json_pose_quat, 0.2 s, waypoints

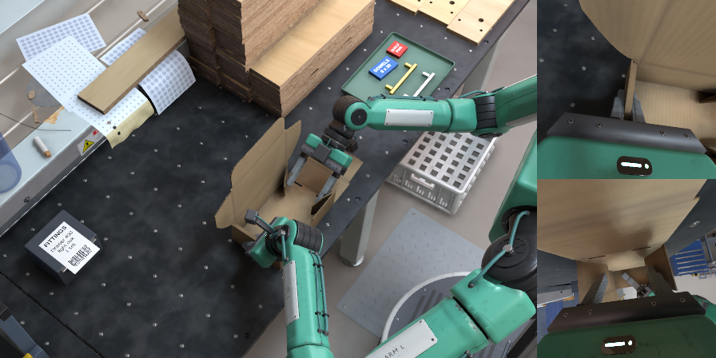R 550 84 901, 12 83 -55, -99 14 0, 72. L 595 264 890, 64 -7 -77, -12 -99 -1, 9. Base. Camera 168 876 2308, 28 -46 -84, -87 -50 -2
{"right": {"position": [0.550, 0.084, 0.901], "rotation": [0.360, -0.577, 0.664, 0.311], "gripper": 0.072}, "left": {"position": [0.595, 0.264, 0.890], "rotation": [0.018, 0.939, -0.057, 0.340], "gripper": 0.009}, "base": [0.000, 0.000, 0.000]}

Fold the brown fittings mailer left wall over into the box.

{"right": {"position": [0.548, 0.066, 0.903], "rotation": [0.359, -0.577, 0.664, 0.311], "gripper": 0.039}, "left": {"position": [0.595, 0.265, 0.888], "rotation": [0.019, 0.937, -0.053, 0.344], "gripper": 0.000}, "base": [0.000, 0.001, 0.001]}
